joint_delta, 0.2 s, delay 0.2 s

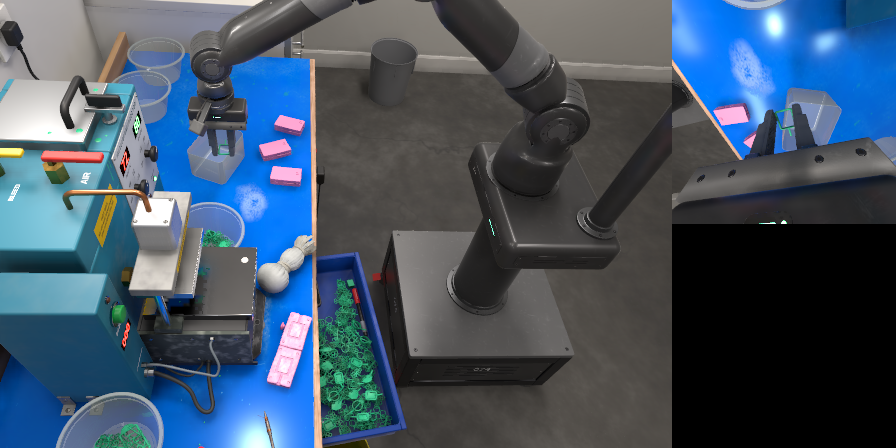R joints 12 47 20 74 -17 62 -79, 744 8 116, 0 1 -100, 100 0 0, 25. Camera 591 801 856, -9 -62 -78, -100 4 8

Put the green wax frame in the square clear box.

R523556494395496545448497
